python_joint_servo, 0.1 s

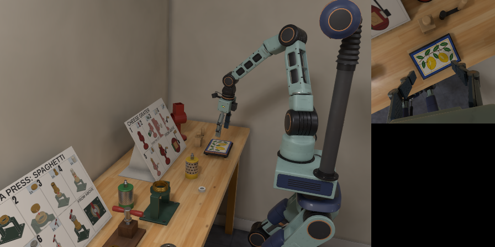R joints 72 26 43 117 -32 38 1, 399 -277 132, 11 -12 -99, -17 -98 10, 100. Torso joints 321. Base. Camera 70 1398 782, 28 -90 -34, -95 -31 3
arm.servo_j([1.252, 0.451, 0.748, 2.047, -0.565, 0.671, 0.020])
arm.gripper.move(0.100)
torso.move(0.321)
base.move(0.000, 0.000, 0.000)

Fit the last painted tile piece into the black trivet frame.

arm.servo_j([1.400, 0.291, 0.840, 2.209, -0.463, 0.508, -0.059])
